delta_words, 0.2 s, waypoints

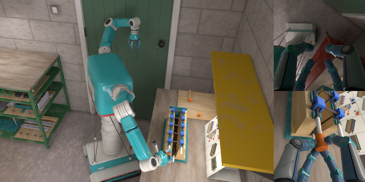R 193 1163 876, 57 51 64, 71 8 -70, 8, tips 0 -12 121, 20 0 122, 0 9 120, -6 0 120. L -7 993 1837, 0 100 0, 42 0 91, 34, tips 0 23 123, 24 0 123, 0 -24 123, -24 0 124. Base. Camera 1287, 1 62 78, 100 -1 0

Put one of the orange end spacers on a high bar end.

R right 3 away 12 tipaway 0 close 8t502518488i467499475m506484490r511498493 L right 0 close 1t500500500i500500500m500499500r500500500 B500500500
